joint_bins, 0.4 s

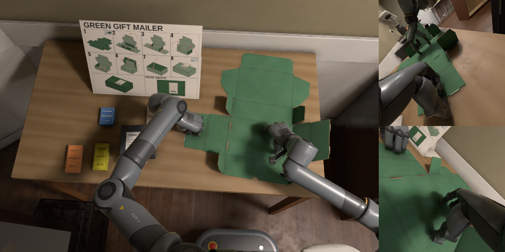R joints 20 38 -51 114 13 -67 49, 514 -71 18, 0 1 -100, 96 28 1, 45, tips 17 5 123, 27 89 125, 6 44 75, -13 40 66. L joints 40 55 -49 84 103 -70 -76, 544 224 -2, 0 1 -100, 14 99 1, 2, tips 18 -19 107, 23 -32 83, 6 -44 75, -13 -40 67. Torso joints 659. Base. Camera 124 204 1213, 35 2 -94, 3 -100 -2

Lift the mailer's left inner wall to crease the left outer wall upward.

128 128 128 129 128 128 128 80 128 128 128 128 128 128 128 128 128 128 128 128 133 134 121 144 112 130 149 3 128 128 128 128 128 128 128 128 128 128 128 128 128 128 128 128
